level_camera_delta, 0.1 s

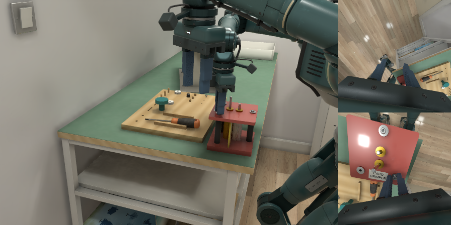R 161 378 934, 0 100 0, 14 0 -99, 15. L 58 205 646, 0 100 1, -53 0 85, 46. Base. Camera 1310, 1 39 92, 100 -1 0

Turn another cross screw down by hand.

R501500500500452500485 L500500500 B500500500
